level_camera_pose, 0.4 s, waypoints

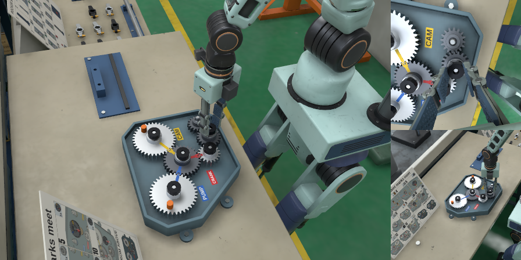R 90 727 653, 0 100 0, 71 -1 70, 31. Base. Camera 828, 5 75 65, 100 -7 0
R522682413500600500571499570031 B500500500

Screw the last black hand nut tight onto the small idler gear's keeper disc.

R522682413500600500571500570046
